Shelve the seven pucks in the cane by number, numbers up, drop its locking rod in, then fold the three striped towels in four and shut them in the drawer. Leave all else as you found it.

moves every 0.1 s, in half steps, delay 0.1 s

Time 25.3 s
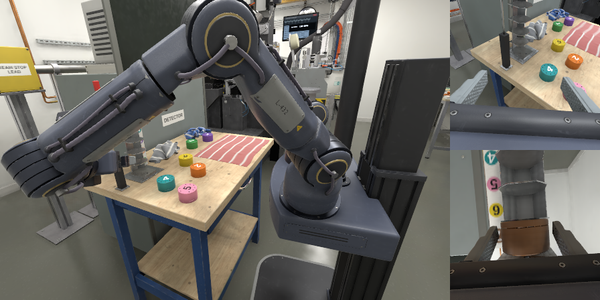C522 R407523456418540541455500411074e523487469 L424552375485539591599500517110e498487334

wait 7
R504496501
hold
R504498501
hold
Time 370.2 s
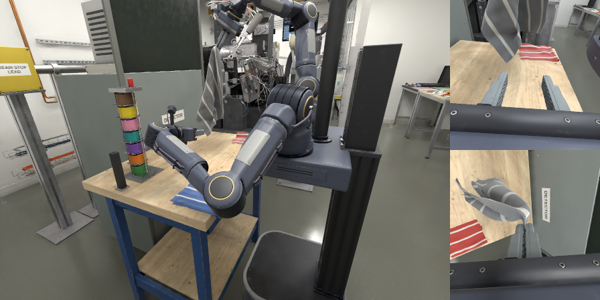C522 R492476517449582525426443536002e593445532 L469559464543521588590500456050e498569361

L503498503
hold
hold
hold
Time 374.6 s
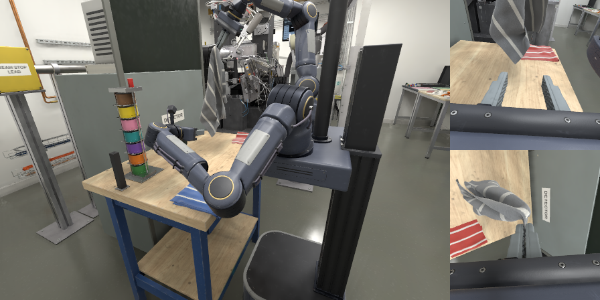C522 R492476517449582525426443536002e593445532 L469559464543521588590500456050e498569361

hold
hold
hold
L518490519499500501495
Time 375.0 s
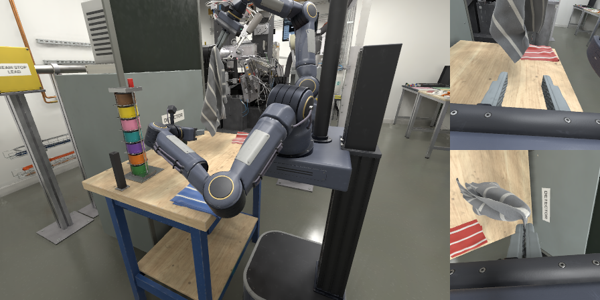C522 R492476517449582525426443536002e593445532 L469559464543521588590500456050e498569361

L536484538499500501491
L544480546497500503500
L541480544496500502487e485494511
L541480544
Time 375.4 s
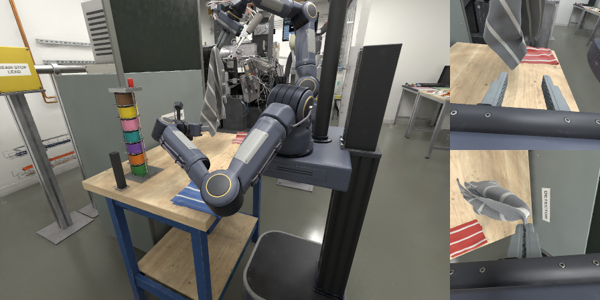C522 R492476517449582525426443536002e593445532 L475556471543523587590500456049e496568362

L542480546499500501497
L540480545497500503500
L541480544496500502496
L543480545496500502500e473484521
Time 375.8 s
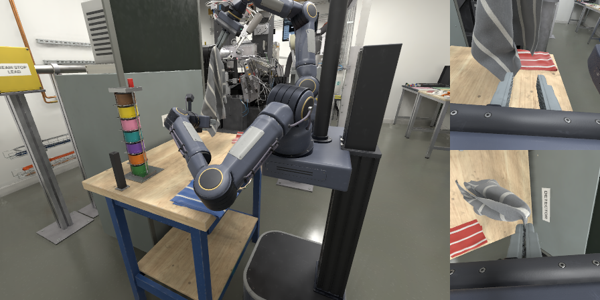C522 R492476517449582525426443536002e593445532 L483552481543525587590500455034e492565365

L539482541
L525486526
hold
hold
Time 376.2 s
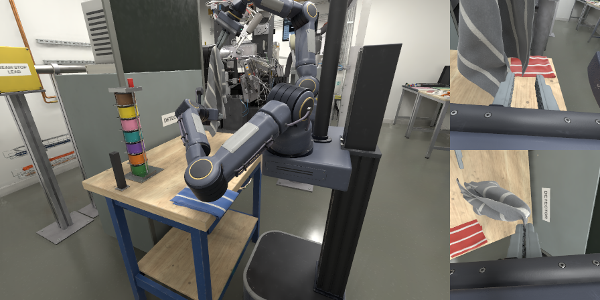C522 R492476517449582525426443536002e593445532 L491548489543527586590500455030e486562369

hold
L507502510
L514506521
L515508525
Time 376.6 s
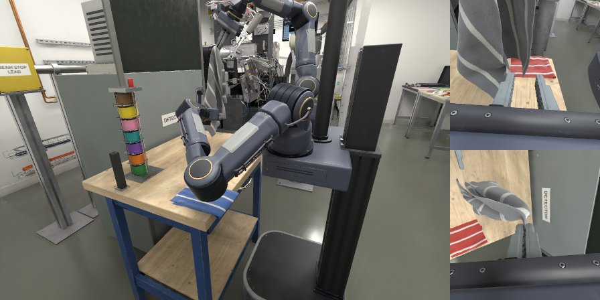C522 R492476517449582525426443536002e593445532 L491549489543527586590500456030e486562369

L515508525
L514506523
L514506523
L515506525e490504520
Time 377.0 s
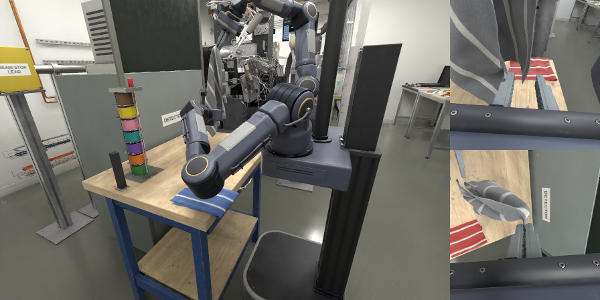C522 R492476517449582525426443536002e593445532 L494551496543527586590500455030e483562374

L514506523e491504519
L509504514e495502512
Le499500504
hold
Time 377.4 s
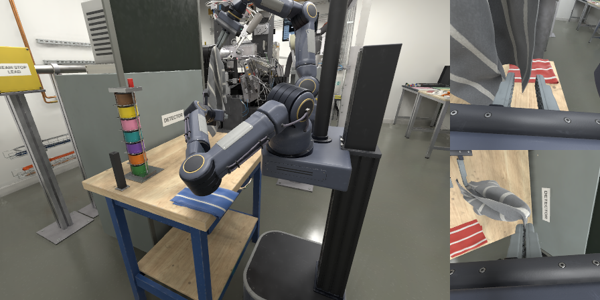C522 R492476517449582525426443536002e593445532 L496552500543527586589500455030e482563376

hold
L501498499499500501470
hold
hold
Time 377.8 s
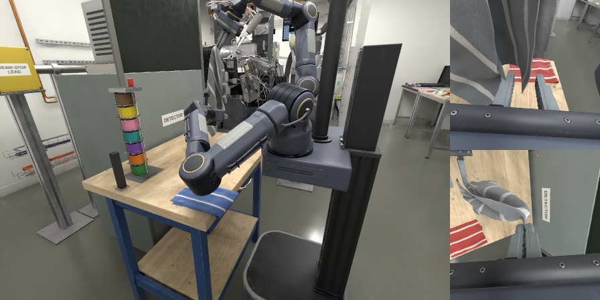C522 R492476517449582525426443536002e593445532 L496552499543528586590500455030e482562376

hold
hold
hold
hold
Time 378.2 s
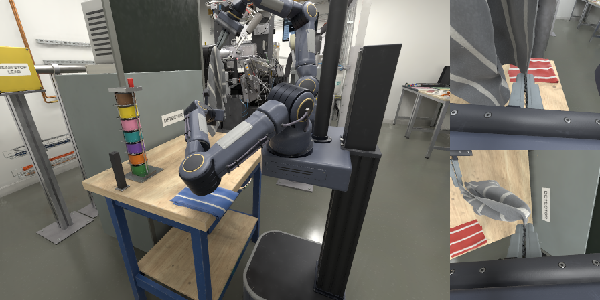C522 R492476517449582525426443536002e593445532 L496552499543528586590500455002e482562376

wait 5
B492501501
B478504502
B466506502
B465506502
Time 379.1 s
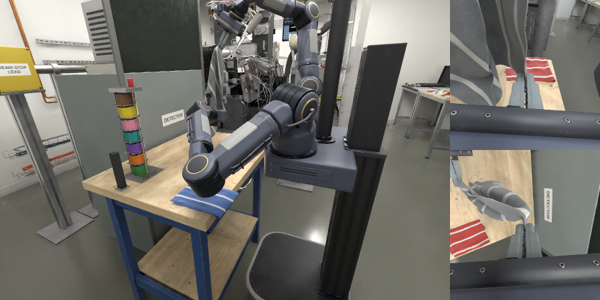C522 R497477514449582524426443536002e596445530 L501552496543528586590500456002e486562373

B474505502
hold
hold
hold
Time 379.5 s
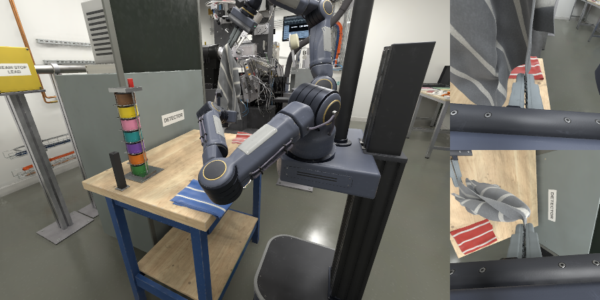C522 R504476507448582525426443536002e604445523 L508552490542528586590500456002e495562366

hold
hold
L504498498
hold
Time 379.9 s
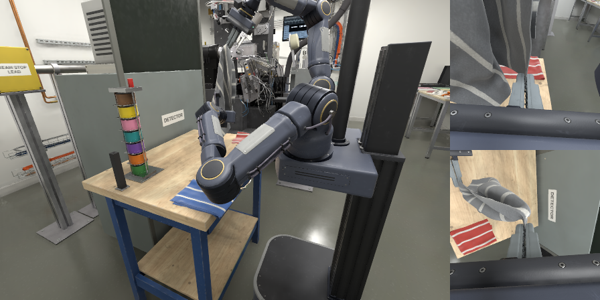C522 R504476507448582525426443536002e604445523 L508552490542528586590500456002e494562366

hold
hold
hold
R513516504496500496500 L496484480489500506500
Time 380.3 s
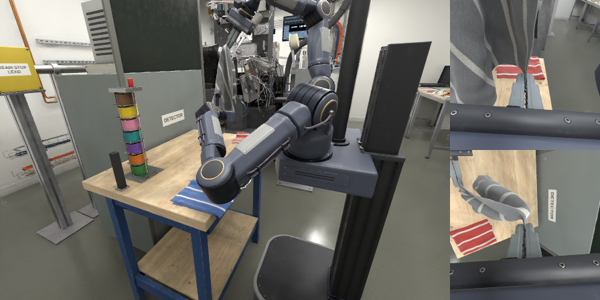C522 R504476507448582525426443536002e604445523 L508552490542528586590500456002e494562366

R522534509493500490500 L488468459476500511500
R526540513491500489500 L487462452471500514500
R526538513491500489500 L487464455472502515500
R526540513492500488500 L487464455474502514500e488416486
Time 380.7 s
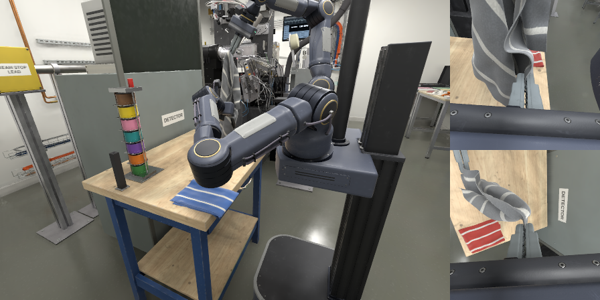C522 R508483509454587520423450539002e607445523 L505546481539545580590500456002e491547362

R527540512492500488500 L487462455472500513500e492420488
R526540510491500489500 L487462452471500514500
R526540510490500488500 L487462452471500514500
R527538509490500488500 L488464454472500513500
